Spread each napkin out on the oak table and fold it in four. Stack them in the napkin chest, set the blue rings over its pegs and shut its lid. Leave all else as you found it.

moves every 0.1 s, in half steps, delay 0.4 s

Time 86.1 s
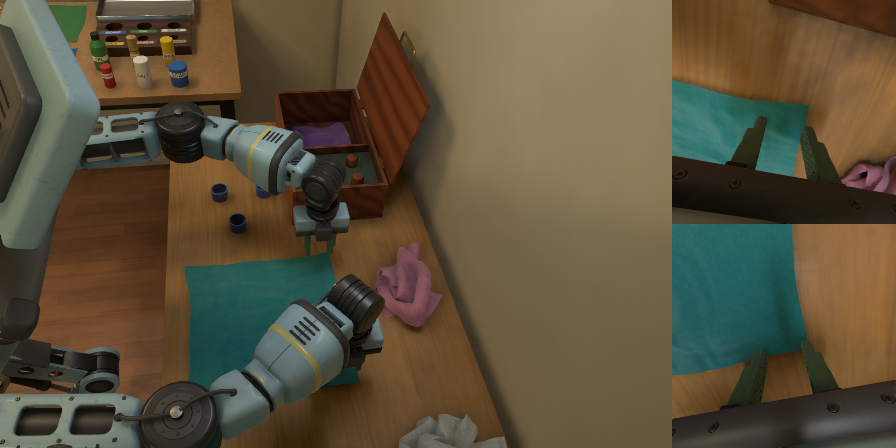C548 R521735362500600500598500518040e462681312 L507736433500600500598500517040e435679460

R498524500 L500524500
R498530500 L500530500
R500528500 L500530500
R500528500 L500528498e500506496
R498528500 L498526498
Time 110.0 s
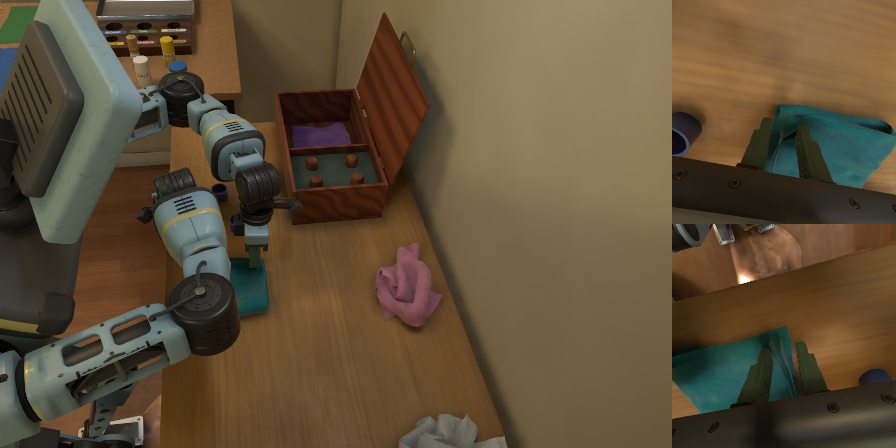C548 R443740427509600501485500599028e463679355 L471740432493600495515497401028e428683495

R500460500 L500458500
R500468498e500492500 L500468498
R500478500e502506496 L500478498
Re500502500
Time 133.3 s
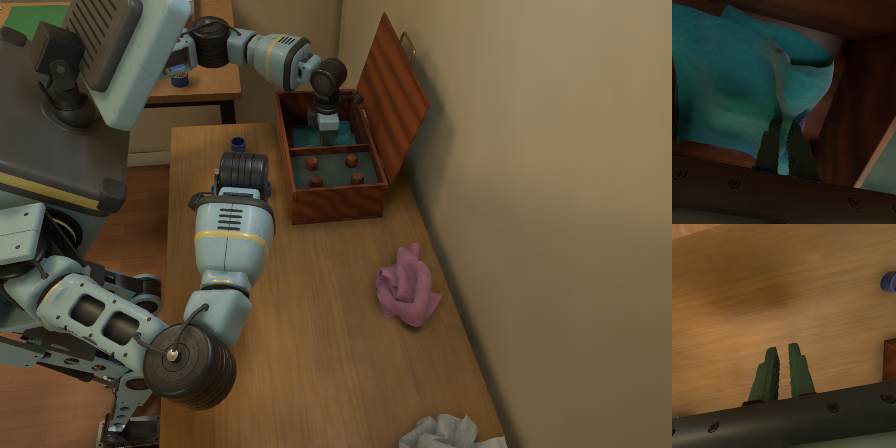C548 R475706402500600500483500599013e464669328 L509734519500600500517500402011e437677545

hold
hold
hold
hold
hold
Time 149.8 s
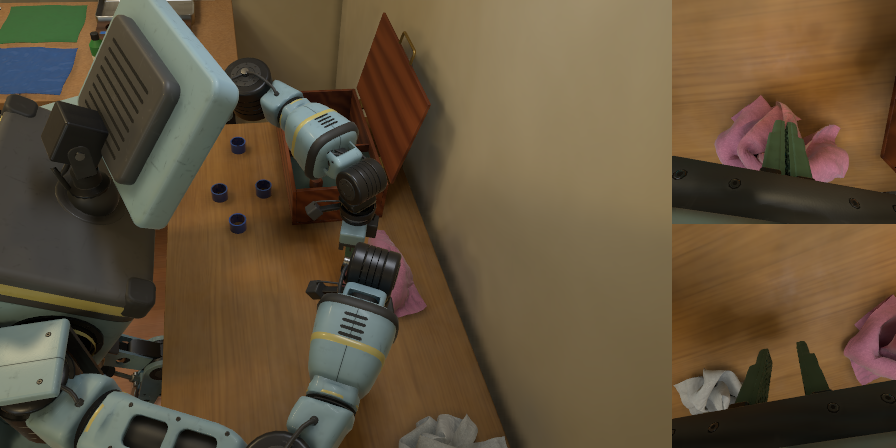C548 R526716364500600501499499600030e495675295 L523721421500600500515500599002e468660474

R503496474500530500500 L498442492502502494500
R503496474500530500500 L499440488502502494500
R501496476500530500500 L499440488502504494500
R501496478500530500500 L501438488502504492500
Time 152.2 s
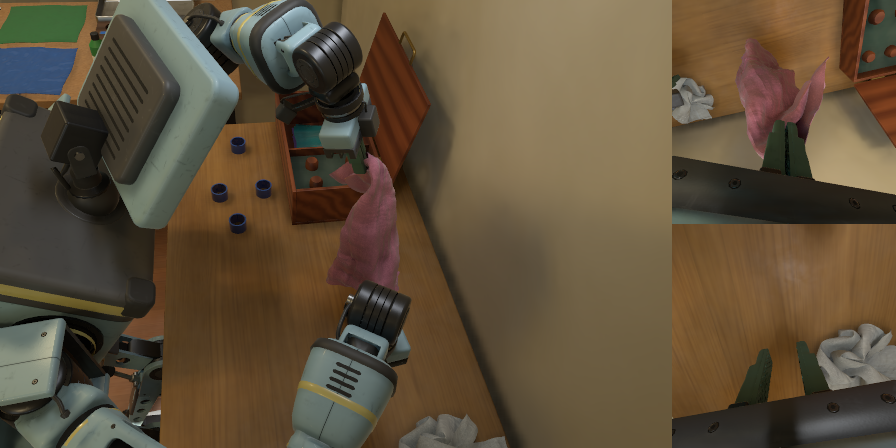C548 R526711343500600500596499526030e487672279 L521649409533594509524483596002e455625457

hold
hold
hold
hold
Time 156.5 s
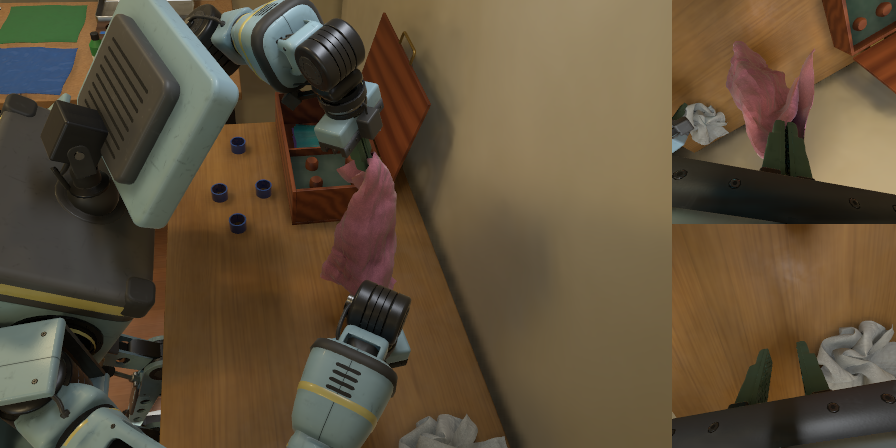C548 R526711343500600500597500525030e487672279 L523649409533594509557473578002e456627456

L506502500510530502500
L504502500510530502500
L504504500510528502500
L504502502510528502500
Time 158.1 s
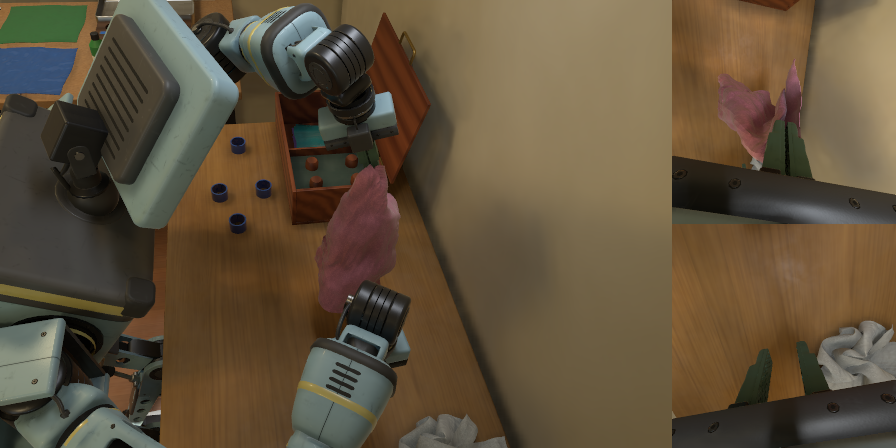C548 R526711343500600500597500525030e487672279 L526651410533594508595468496002e459630456

L504504502508530504500
L504504502510528504500e498500498
L502504500510528504500
L500504498510530502500
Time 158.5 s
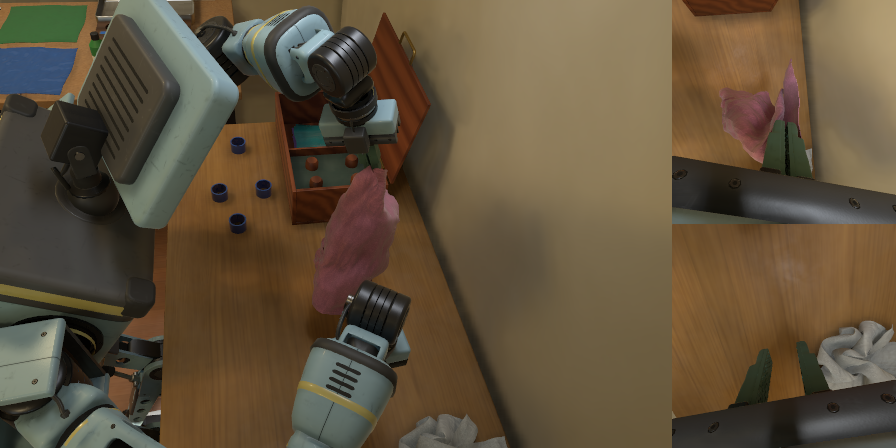C548 R526711343500600500597500525030e487672279 L527652410532594508592471473002e460631456

L502506500508530502500
L504506502508528504500
L502504502510528504500
L502504500510530504500
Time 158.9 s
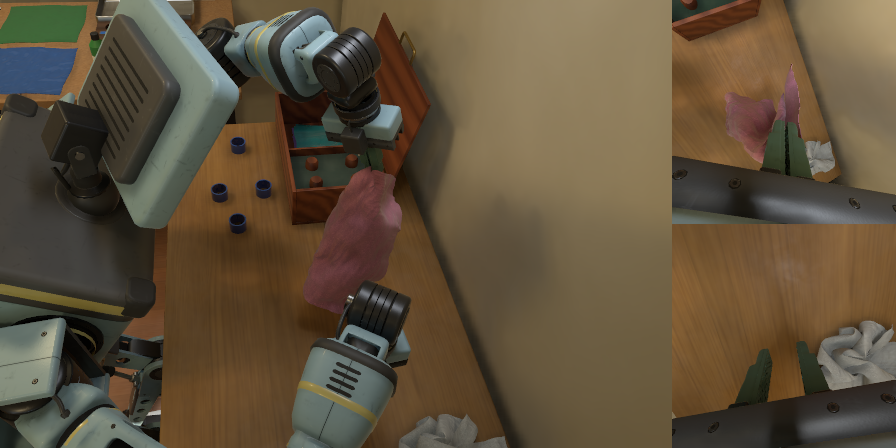C548 R526711343500600500597500525030e487672279 L527653410531595508584477451002e460632455

L502504500508530504500
L502506500508528502500
L502506500508526502500
L502504500508524502500e498498498
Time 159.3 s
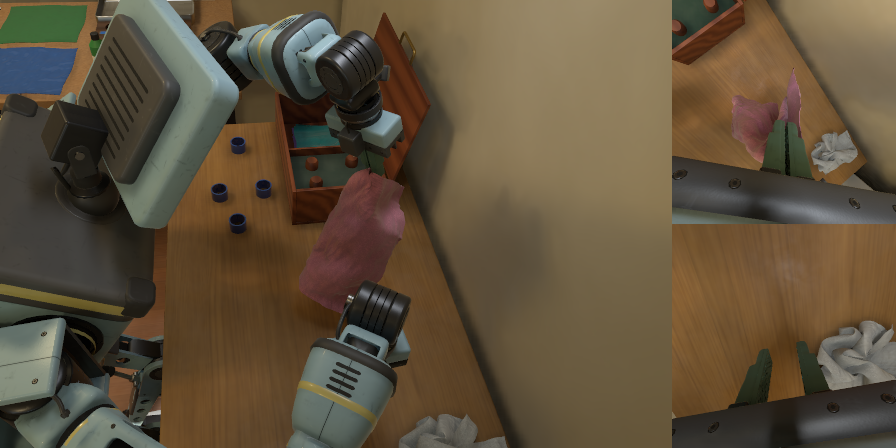C548 R526711343500600500597500525030e487672279 L528654411530595508572483432002e461633455

L500504500506520502500
L500502500504514502500
hold
hold
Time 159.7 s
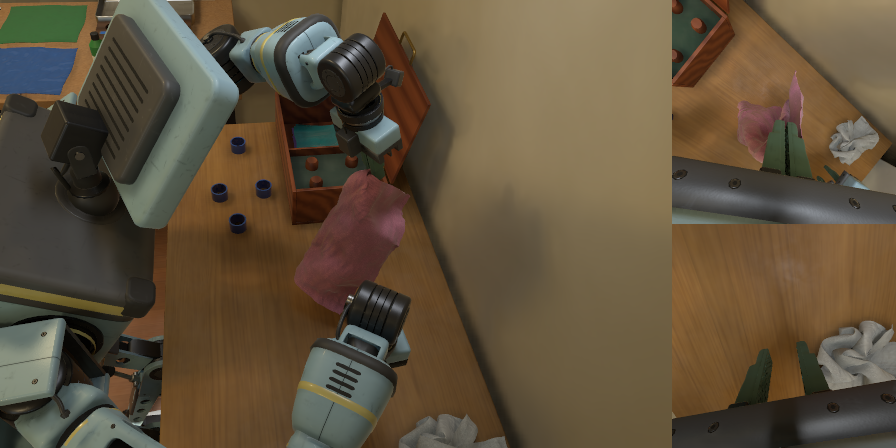C548 R526711343500600500597500525030e487673279 L529655411529596507554490416002e462634455

hold
hold
hold
hold
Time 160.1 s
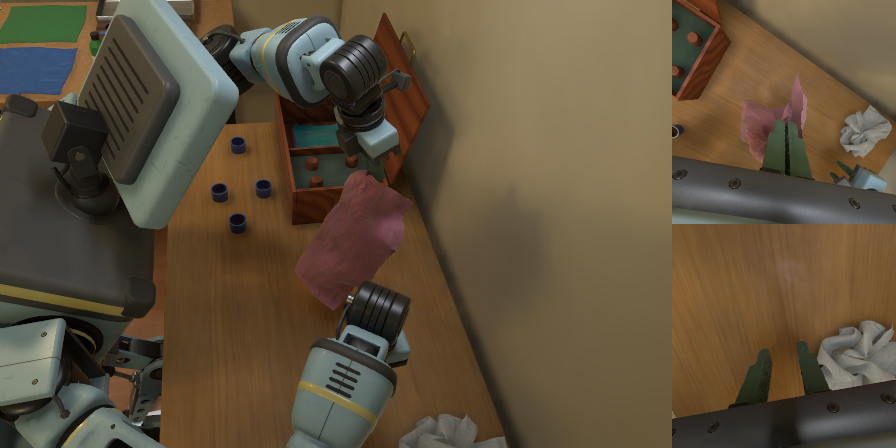C548 R526711343500600500597500525030e487673279 L529656411528596507549492413002e462634455

hold
hold
hold
hold
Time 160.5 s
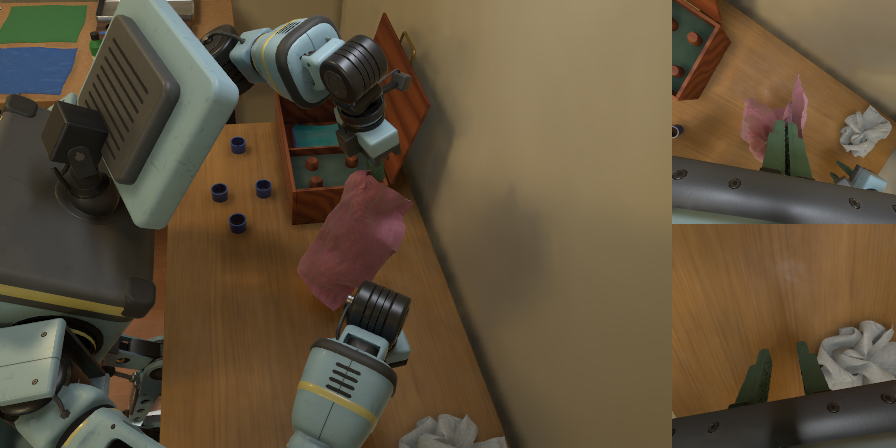C548 R526711343500600500597500525030e487673279 L529656411528596507549492413002e462634455

hold
hold
hold
hold
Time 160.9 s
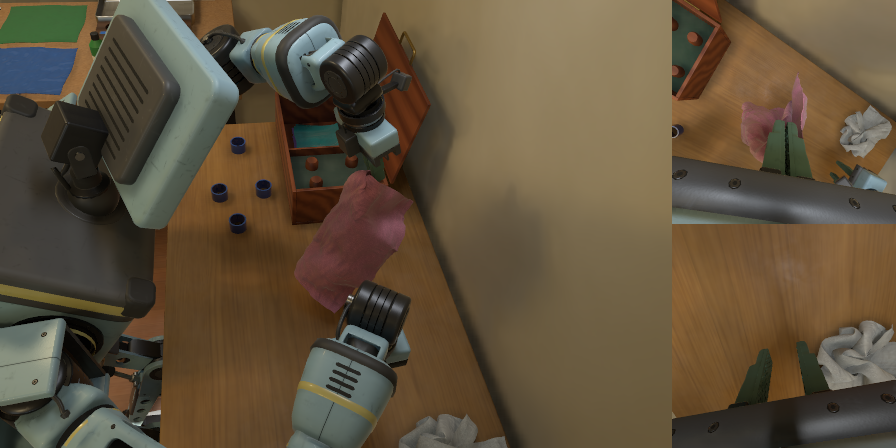C548 R526711343500600500597500525030e487673279 L529656411528596507549492413002e462634455

hold
hold
hold
hold
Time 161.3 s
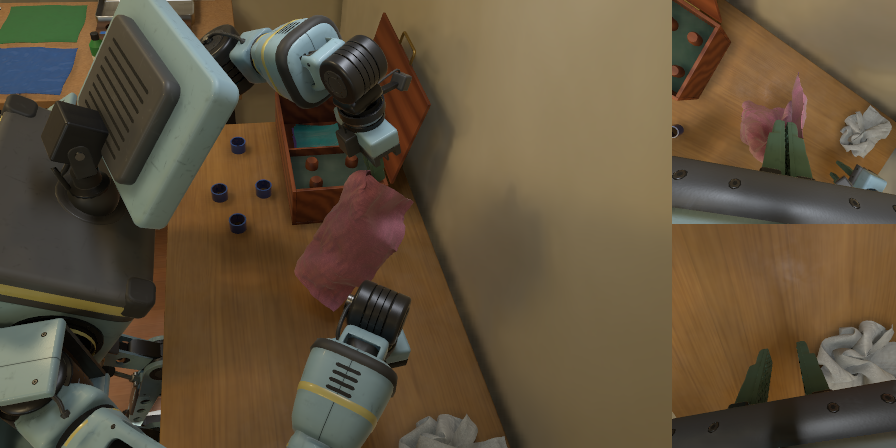C548 R526711343500600500597500525030e487673279 L529656411528596507549492413002e462634455

hold
hold
hold
hold
L500500500500502500500
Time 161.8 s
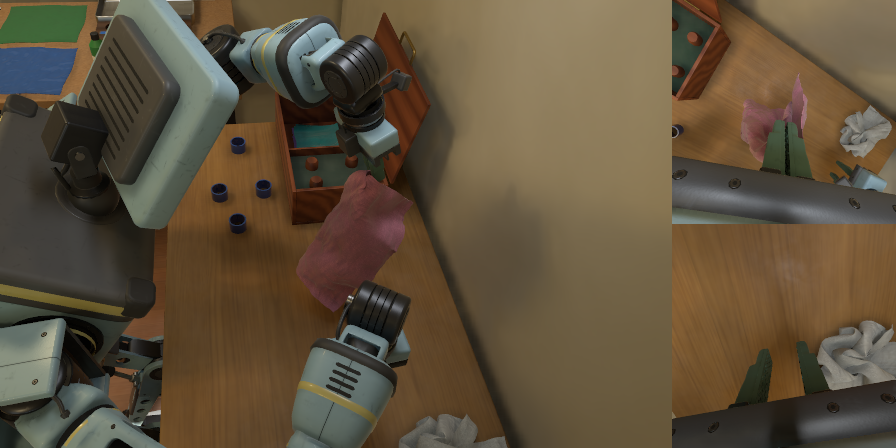C548 R526711343500600500597500525030e487673279 L529656411528596507549492413002e462634455

hold
L512502501
L530502503502500496500
L544506502502500494500
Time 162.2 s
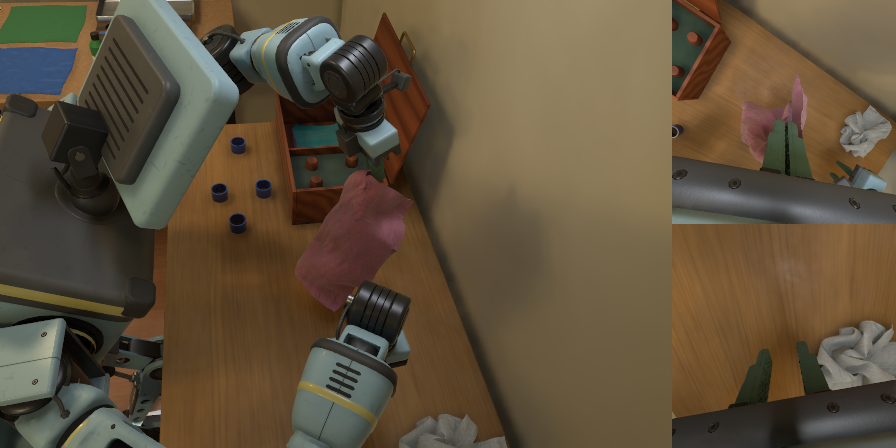C548 R526711343500600500597500525030e487673279 L529656411528596507548492413002e462634455

L550512502502502492500
L542518502502502490500
L528520501502502492500
L506528500502504498500
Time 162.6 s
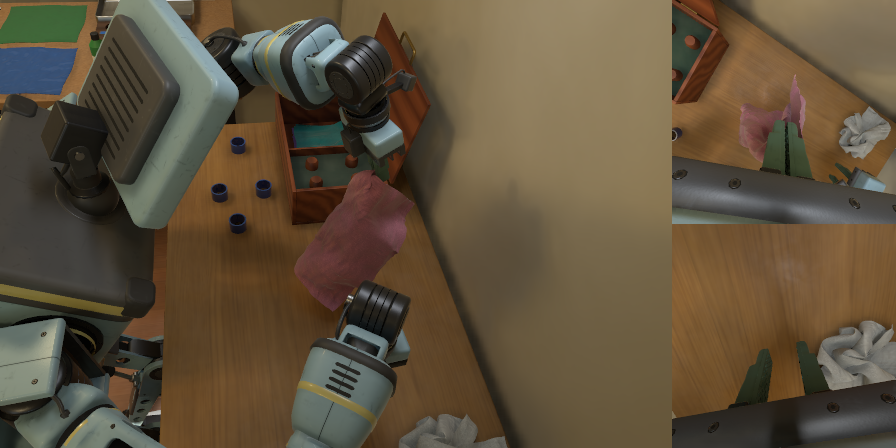C548 R526711343500600500597500525030e487673279 L533656411530595508548492413002e463635451

L486540495502504504500e503508526
L476546493500502506500
L468548493498502508500
L464548492498504508500
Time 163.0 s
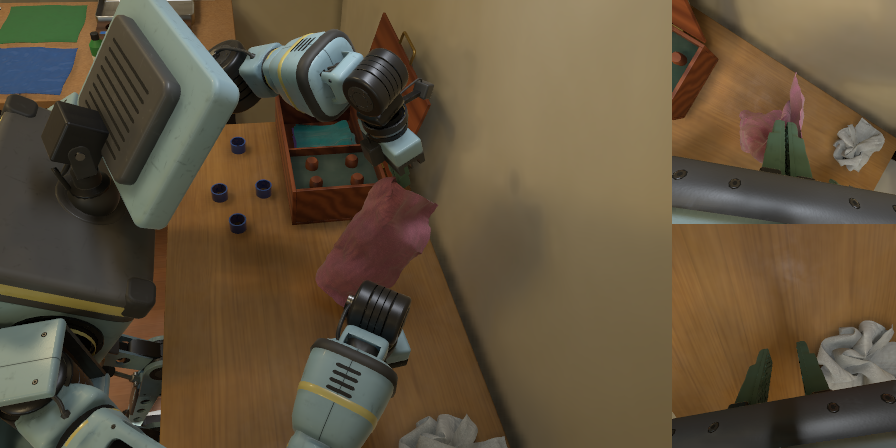C548 R526711343500600500597500525030e487673279 L541660411535593509546491412002e465639450

L464542492500504506500
L464536492500502506500
L460534494498502506500
L458534496498502506500e495504530
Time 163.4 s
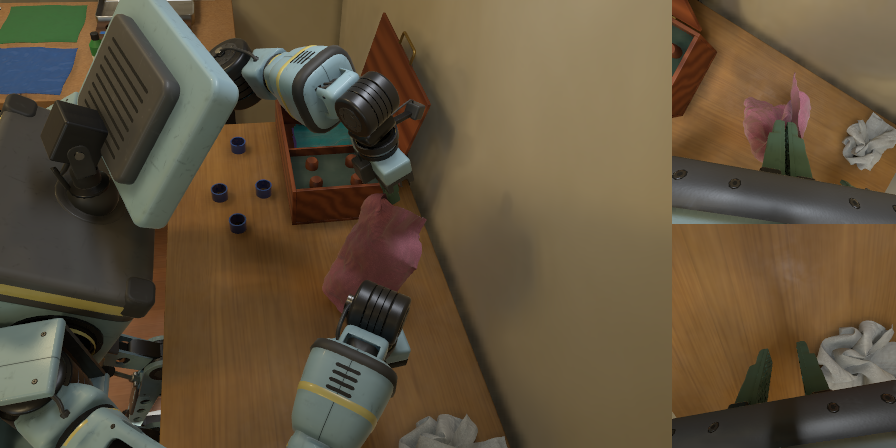C548 R526711343500600500597500525030e487672279 L535670410531595508544493411002e466641458

L458530498500500506500
L456530498500500506500
L454530498500502506500
L454530498500502506500
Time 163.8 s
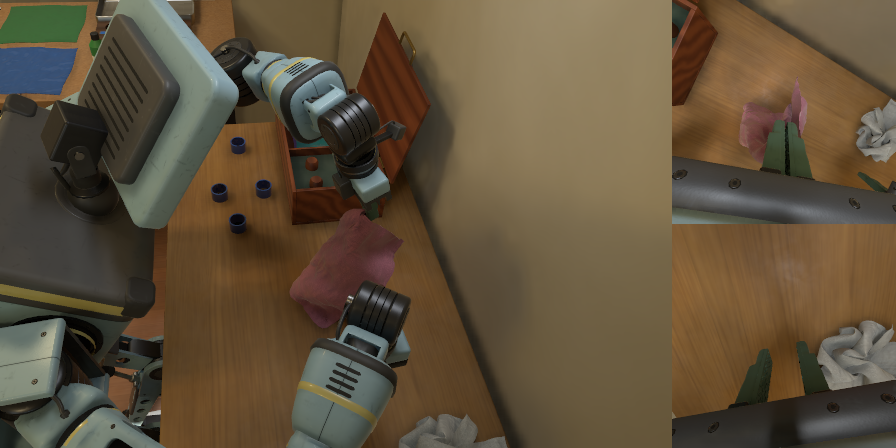C548 R526711343500600500597500525030e487672279 L527679409527596507543494410002e465644465

L452530498500502506500
L454532498
L456532498498502504500e495504518
L458532498498502506500
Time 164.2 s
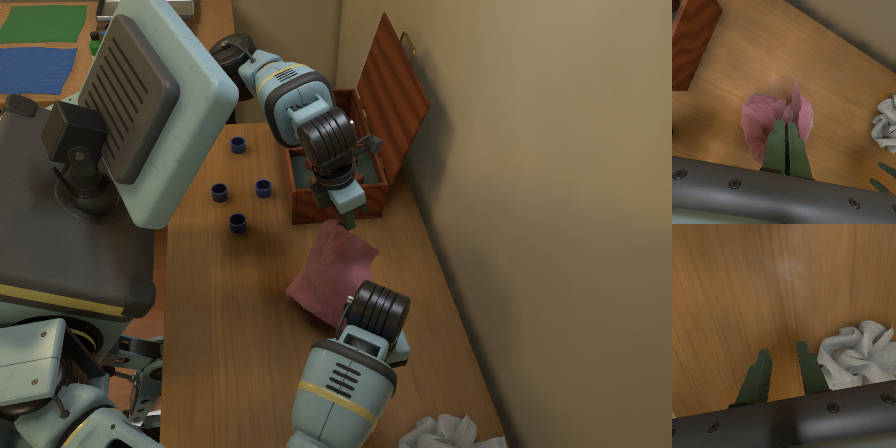C548 R526711343500600500597500525030e487672279 L515686408523597506542496410002e465645470

L458532498500500508500
L458534498498500508500
L460536498498500508500
L460536498498500508500
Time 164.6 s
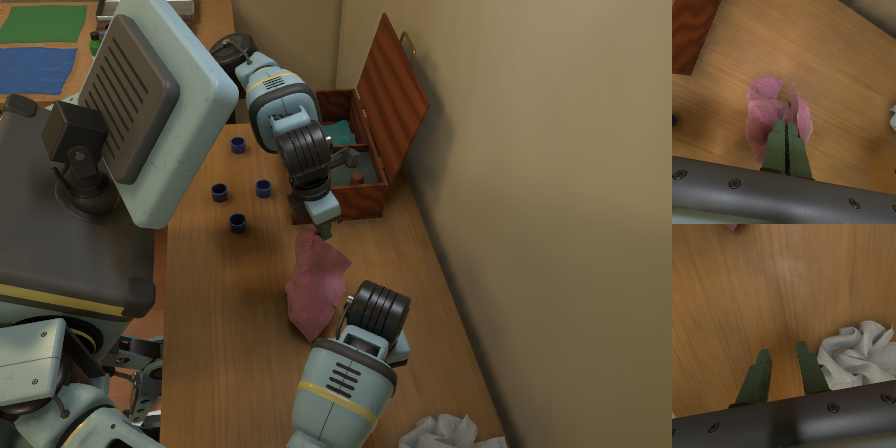C548 R526711343500600500597500525030e487673279 L506694408520598505541496409002e464647475

L460536498498500508500
L458536498498500508500
L458536498500500508500e500508508
L460536498500500508500
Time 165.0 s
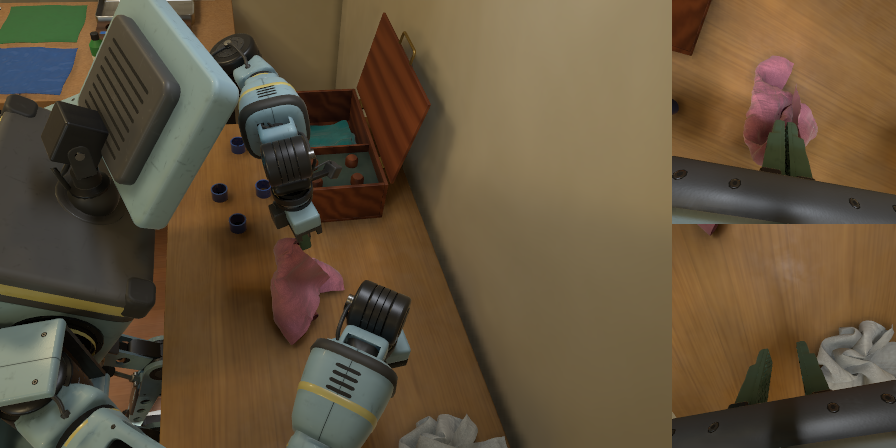C548 R526711343500600500597500525030e487673279 L498701407515599504542497409002e464651478

L460534496498500508500
L460536496498500508500
L458534496498500508500
L458534496498500508500
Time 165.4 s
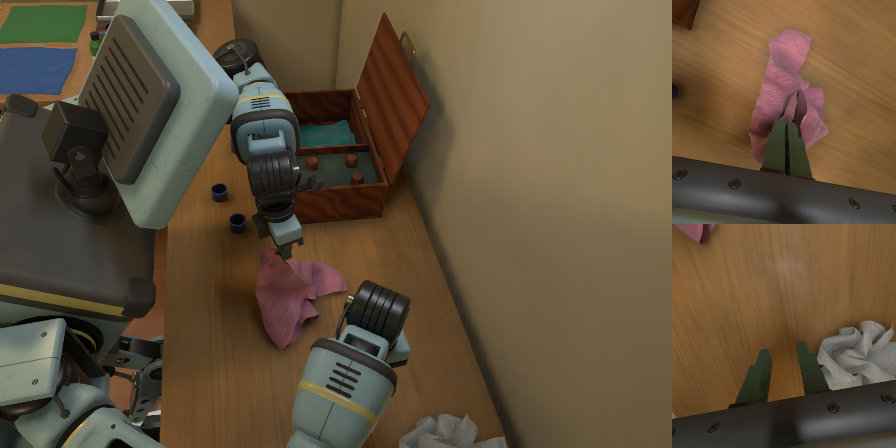C548 R526711343500600500597500525030e487672279 L487710407509600503542499409002e464654480

L458532494498500510500
L456532494497500512500
L456532494498502510500e504516500
L456532494498502510500e504516500
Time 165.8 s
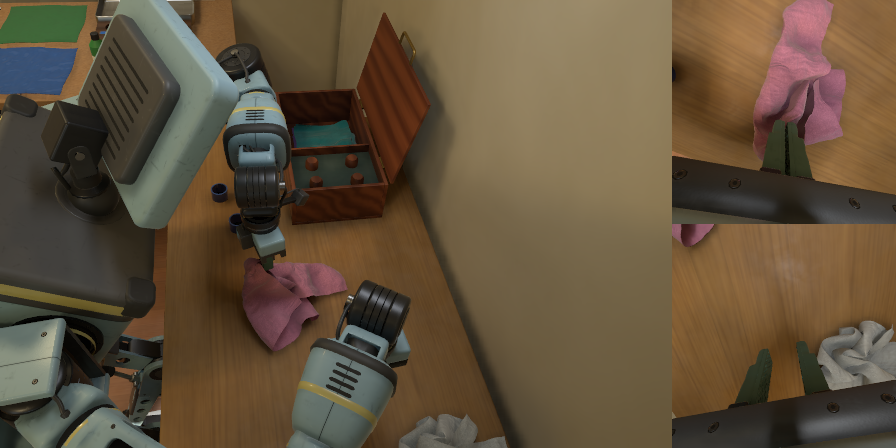C548 R526711343500600500597500525030e487673279 L479716406504600501542499409002e465658481

L456530494497500512500e504516500
L458528492497500512500
L460526492498500510500
L468522495498500508500
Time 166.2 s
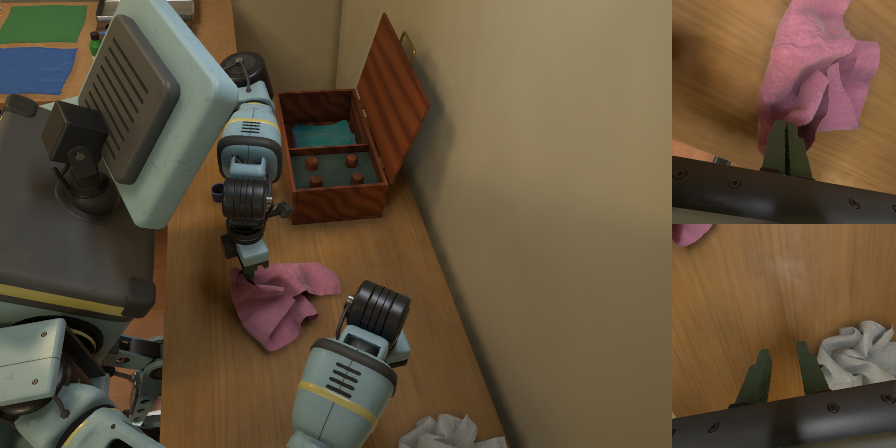C548 R526711343500600500597500525030e487673279 L470724405497600499541501409002e466663481

L476516497
L484510497498500504500
hold
L500500500500500500500
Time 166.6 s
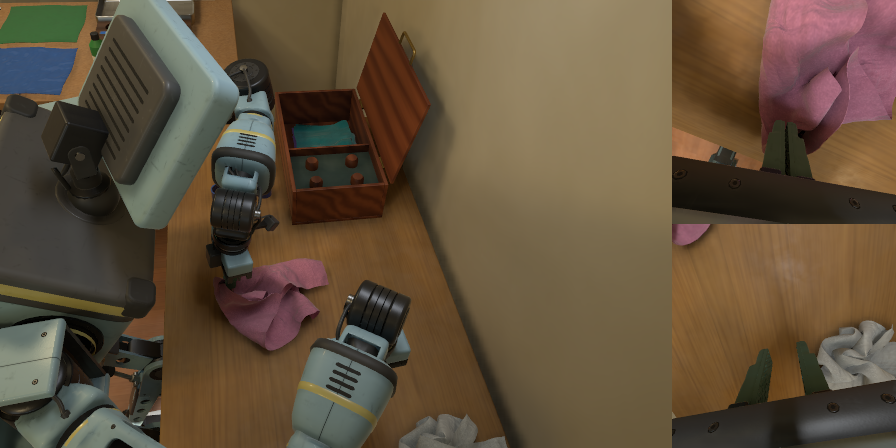C548 R526711343500600500597500525030e487673279 L461730403488599497542502409002e467667481

hold
L500500500500500500533
hold
hold
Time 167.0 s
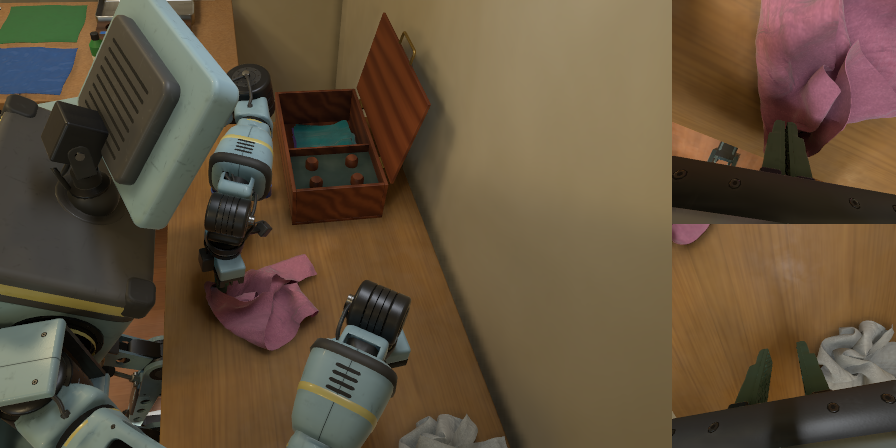C548 R526711343500600500597500525030e487673279 L458732403486599496542502409002e467668481

hold
hold
hold
L502480504500500498500
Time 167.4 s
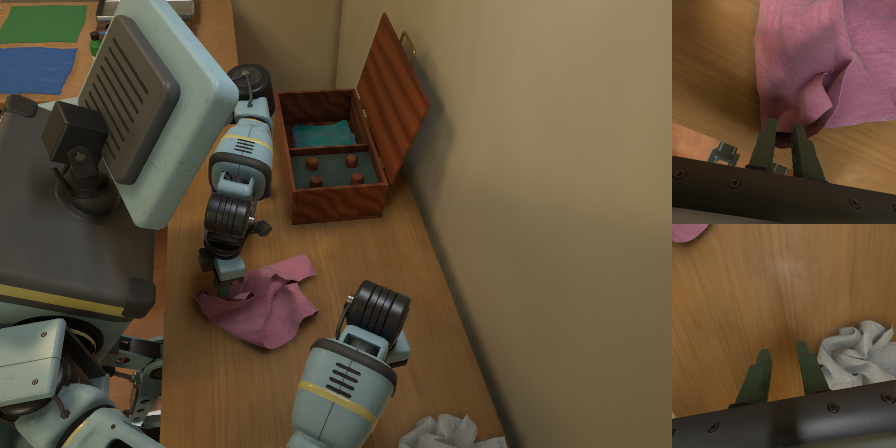C548 R526711343500600500597500525030e487673279 L458732403486599496542502409033e467668481

L502458506
L504442510502500496500
L509434514502500496500e483456511
L515428517502498496500e479452515
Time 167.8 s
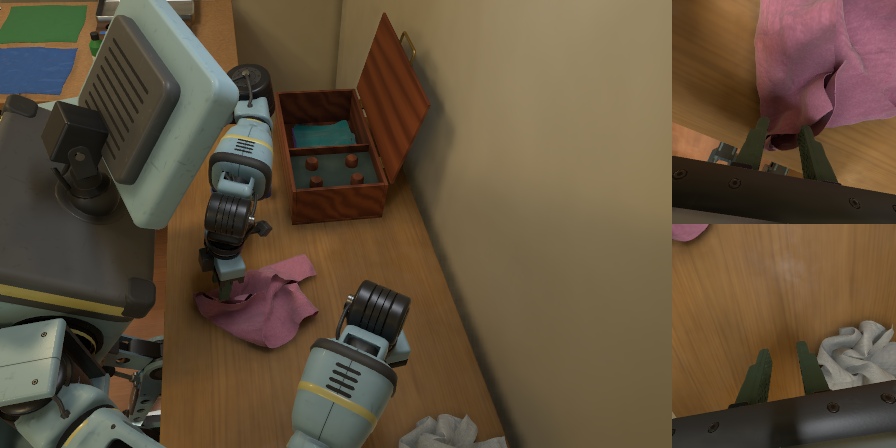C548 R526711343500600500597500525030e487673279 L458731403486599496542502409035e467667481

L521428517502498494500
L533428522502496492500
L543430524502494492500
L553434526502494492500
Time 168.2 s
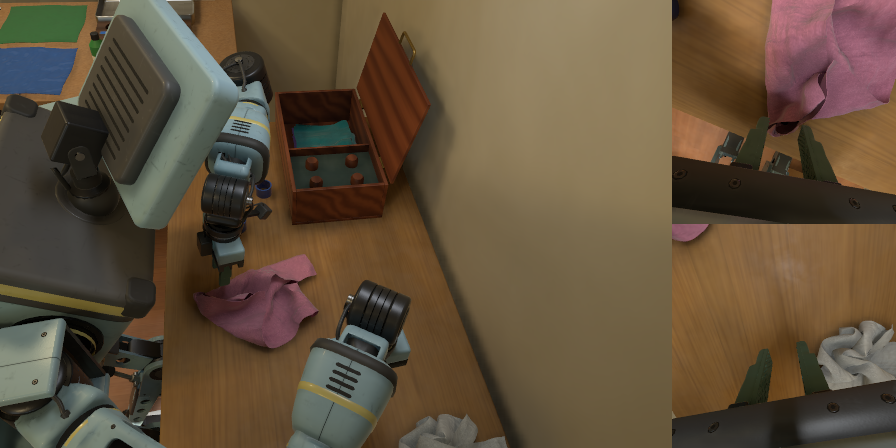C548 R526711343500600500597500525030e487673279 L460716406490599497542502409035e464658484

L559442531502496492500e481474511
L561452533502494494500e484478509
L561464531502492494500
L565472533502492496500
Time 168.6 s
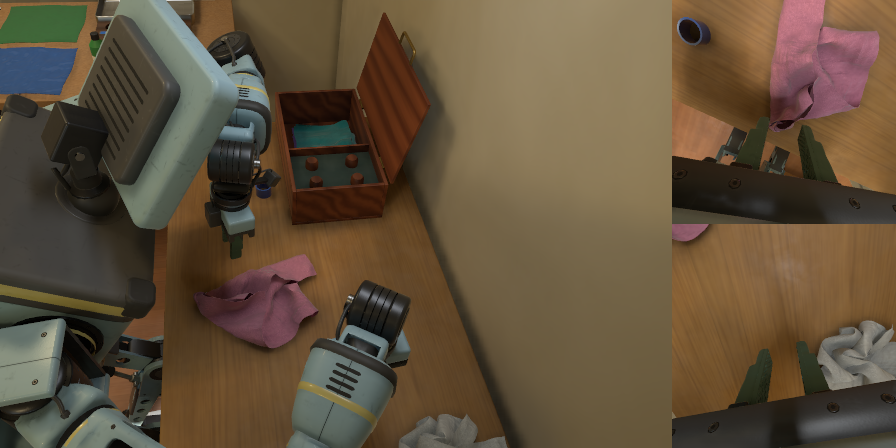C548 R526711343500600500597500525030e487673279 L469700411496600498546500411035e459652487

L566476535502490498500
L563484533500490500500
L559490529500492500500e500500500
L551494524500494500500
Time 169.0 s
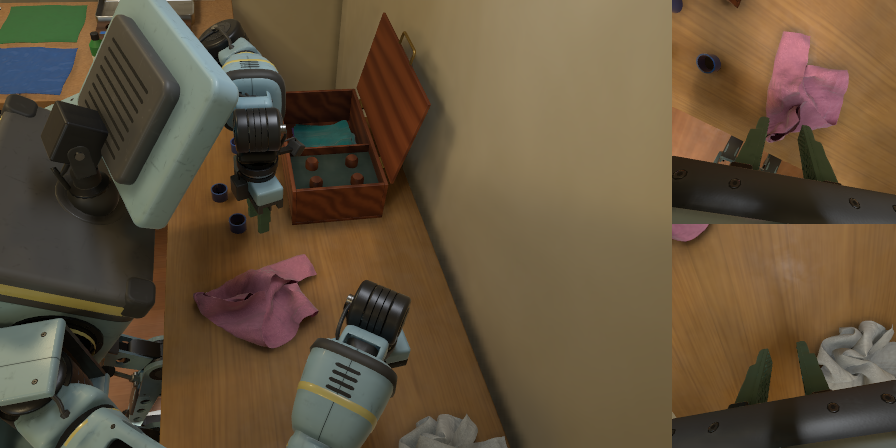C548 R526711343500600500597500525030e487673279 L481692417500600500550500413035e457649489

L539496518500496498500
L522500511
hold
hold
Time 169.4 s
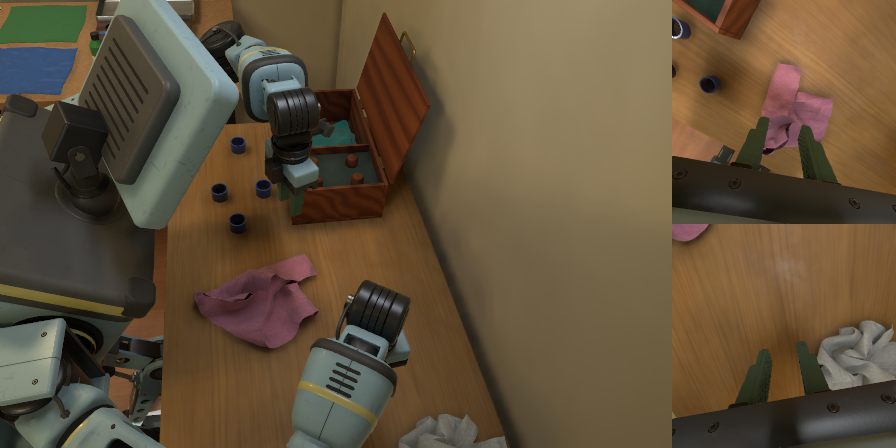C548 R526711343500600500597500525030e487673279 L495688424499600500555500417035e457649489

L498500500500498500500
hold
L500500500
R498500502500502500500 L500502500500500500495
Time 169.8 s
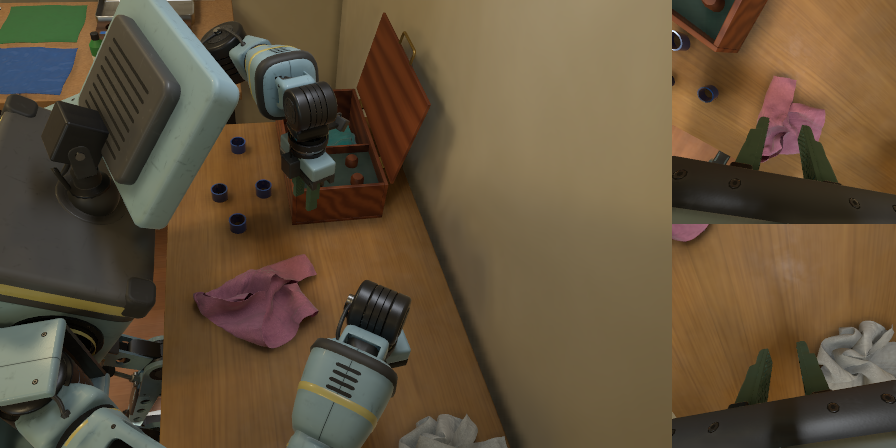C548 R526711343500600500597500525030e487673279 L499688426500600500556500417035e458650489

R483496511500508500500 L502514500
R467494525500514500500 L504530502
R454492534500522500500 L504542502
R444492541500528500500 L504550502e504518506
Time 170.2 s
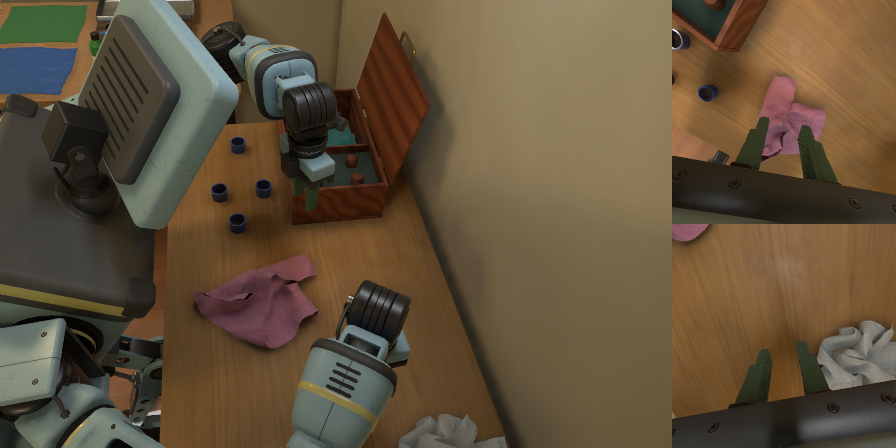C548 R525711343500600500597500525030e487673279 L498688426500600500557500418034e457650489

R438494545500530500500 L504552504
R438494547500530500500e513484525 L504552504500498500500
R438496549500532502500e513484529 L504554502
R438498549500534502500e513482531 L504550502
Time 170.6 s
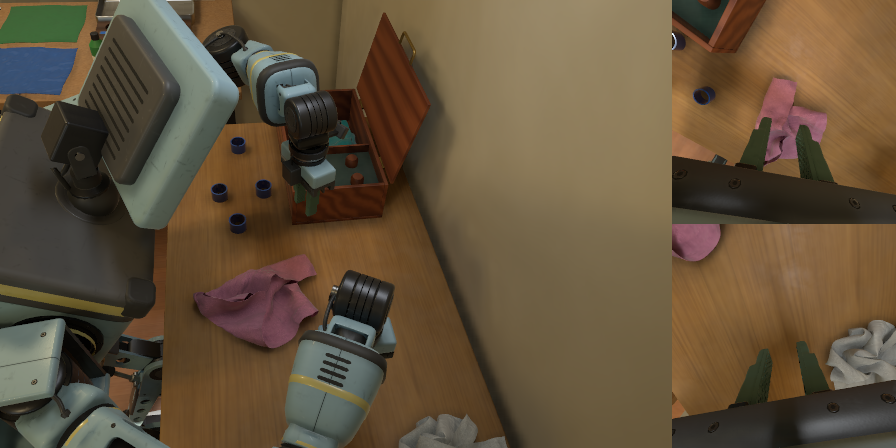C548 R518709349500600500599500512030e488671281 L499695427500600500557500418030e458654490

R440500549500532500500e514484537 L502546500
R442498549500532500500 L500544500
R444502547500532500500 L500542500
R444506547500532500500 L500540502
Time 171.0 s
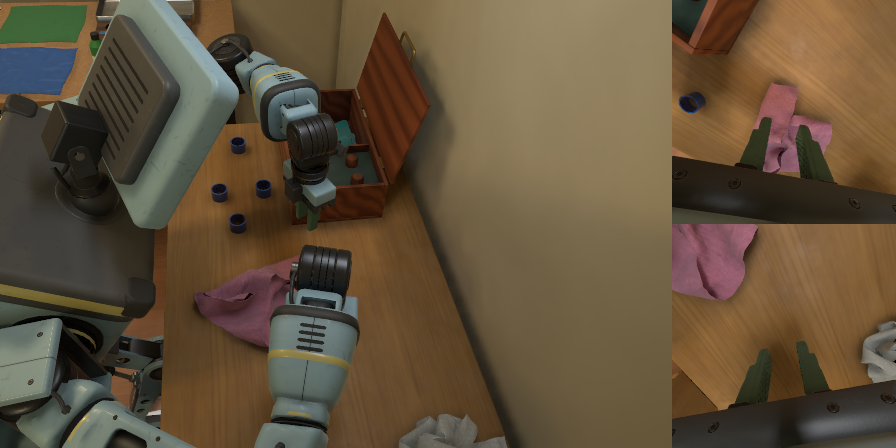C548 R502708361500600500599500485030e491668287 L500709427500600500558500418030e459660492

R444510547502532500500 L500540500
R446512548502534500500 L500538500
R448514548500534500500 L500534500e502512500
R450516546500532500500 L500532500e500508500
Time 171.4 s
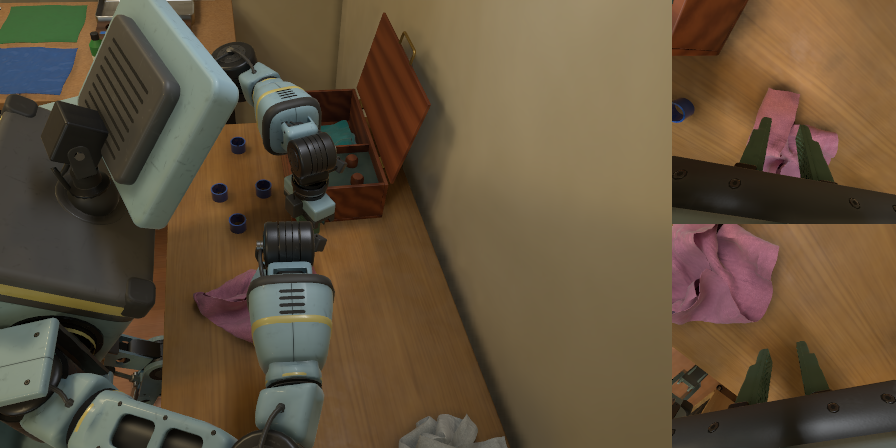C548 R491709371500600500593499464030e494665297 L500717427500600500558500418030e460665493

R454518544500528500500 L500530500
R460518538500526502500 L500526500
R471516531502522502500 L500518500
R479512521502516500500 L500512500
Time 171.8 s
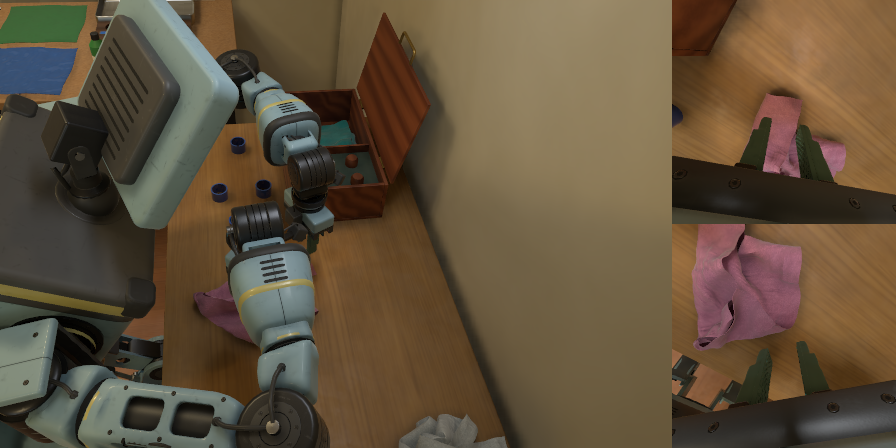C548 R479711382501600500581499442030e497663309 L501725427500600500558500418030e461668493

R487506511500508500500 L500506500
hold
hold
R500500500
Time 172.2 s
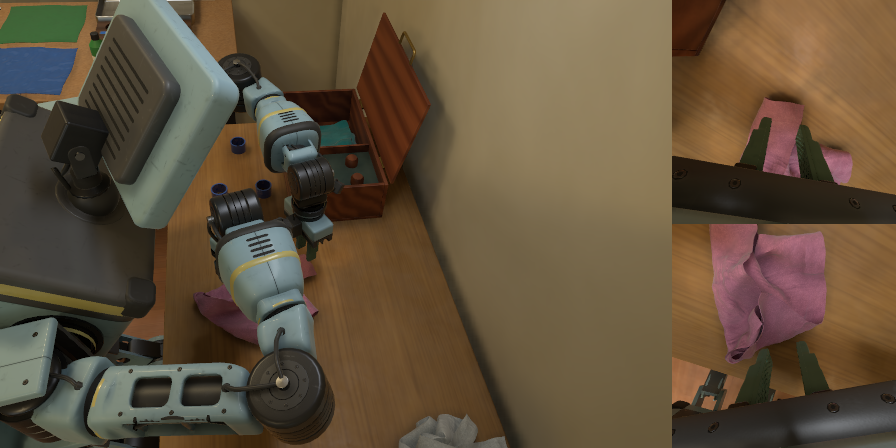C548 R471715390500600500568500427030e498663318 L501730427500600500558500418030e461670493

L500502500
L500510500
L498520498
L498532498
L498540500
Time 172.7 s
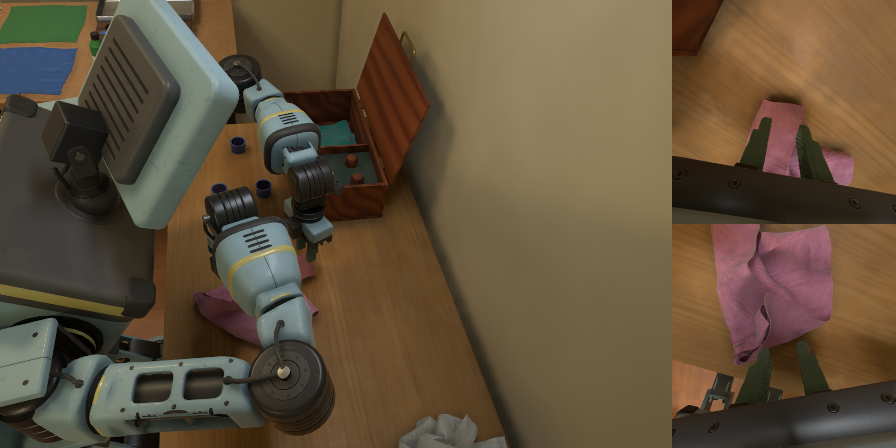C548 R470716390500600500568500426030e498663319 L501731427500600500558500418030e461670493

L498544500
L500542498
L500532498
L500522500500498500500e500504500
